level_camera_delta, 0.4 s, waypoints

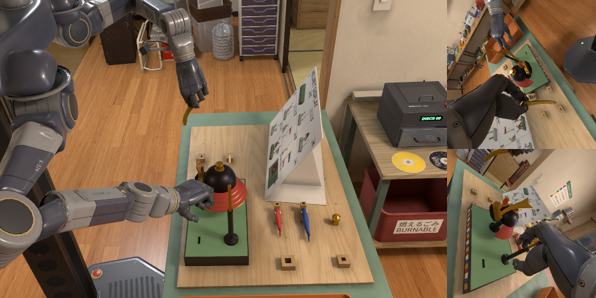R -84 784 717, 31 94 12, 56 -28 78, 32, tips 15 23 124, 24 70 125, 6 70 125, -10 41 66, -21 39 60. L -111 663 1039, 16 94 32, -16 -29 94, 0, tips 15 -37 125, 24 -51 126, 6 -51 126, -10 -41 60, -21 -40 55. Base. Camera 975, -2 63 78, 100 3 0

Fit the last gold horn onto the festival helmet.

R500500500500500500501t500500500i500500500m500500500r500500499l500500500 L502492473498450494501t501492497i499504499m499504498r500500500l501500501 B500500500
